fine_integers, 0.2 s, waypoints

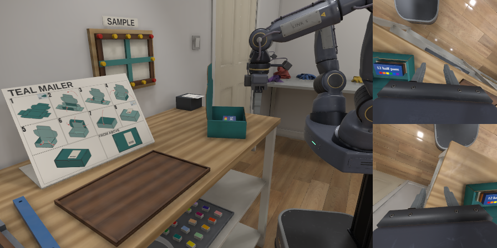R 401 -267 157, 0 0 -100, 0 100 0, 46. L 437 223 157, 1 0 -100, 1 100 0, 46. Base. Camera 529 1067 380, 17 -93 -32, -98 -17 -2
40110,-26678,15726,50,31374,-39,4632,43717,22300,15729,133,31364,11,4566,0,0,0

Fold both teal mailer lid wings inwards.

45666,-24898,16622,45,31323,-22,4632,47877,22328,16680,143,31320,19,4566,-6,-6,5
